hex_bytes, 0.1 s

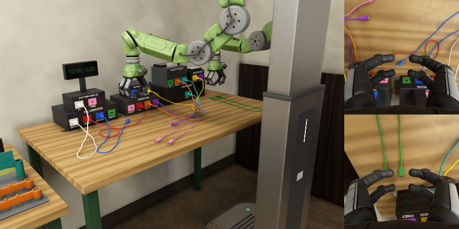R 245 387 1732, 0 100 0, -83 0 -55, 28, tips 18 -22 131, 18 22 130, -18 22 131, -18 -22 131. L -173 332 1290, 0 100 0, -75 0 -66, 27, tips 18 21 131, 18 -21 131, -18 -21 131, -18 21 131. Base. Camera 477, -1 31 95, 100 2 0

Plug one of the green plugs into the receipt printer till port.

7F8801927800800800C87800800800800800800800800800800800800800800800800800800C9F800800800800800800800800800800800800800800800
